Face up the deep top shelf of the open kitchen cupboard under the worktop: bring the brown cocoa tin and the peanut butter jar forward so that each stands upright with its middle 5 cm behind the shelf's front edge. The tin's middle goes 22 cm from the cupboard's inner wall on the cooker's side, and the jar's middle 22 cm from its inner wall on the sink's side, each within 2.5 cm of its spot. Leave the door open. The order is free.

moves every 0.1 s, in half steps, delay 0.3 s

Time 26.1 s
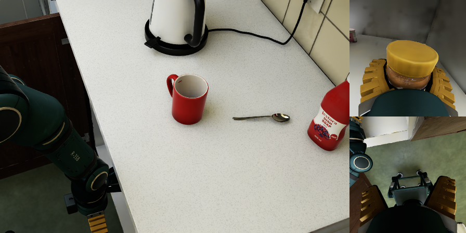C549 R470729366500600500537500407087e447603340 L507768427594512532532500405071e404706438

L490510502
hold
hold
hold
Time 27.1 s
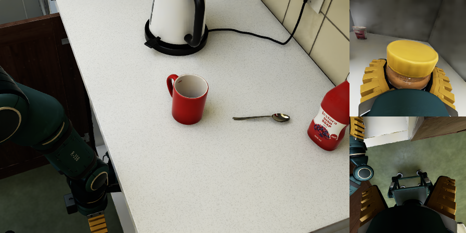C549 R470729366500600500537500407087e447603340 L497771429594510533534500406077e397708442

L487500497
L468498488
L448492481500500503500
L434488475498500506500
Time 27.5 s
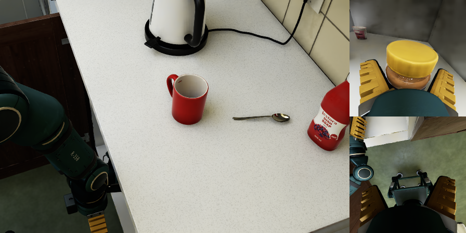C549 R470729366500600500537500407087e447603340 L497771429594511533534500406087e397707442

L426482473497500510500
L423478470495500515500
L431478473494500516500
L449484480495500512500
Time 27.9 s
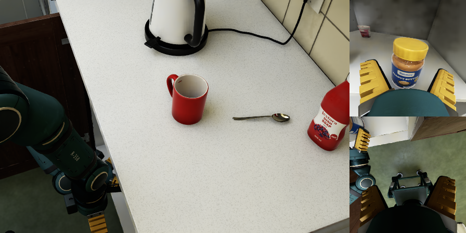C549 R470729366500600500537500407087e447603340 L487769425593513534534500406087e391706446

L471490488496500507500
L488496495
hold
hold
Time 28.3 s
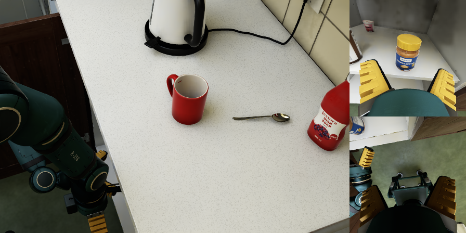C549 R470729366500600500537500407087e447603340 L473765420592523533534500406087e382702452

hold
hold
hold
hold
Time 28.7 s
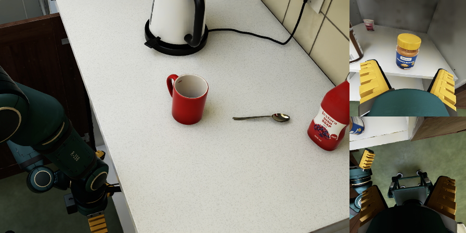C549 R470729366500600500537500407087e447603340 L472765419591525533534500406087e381701453

hold
hold
hold
hold
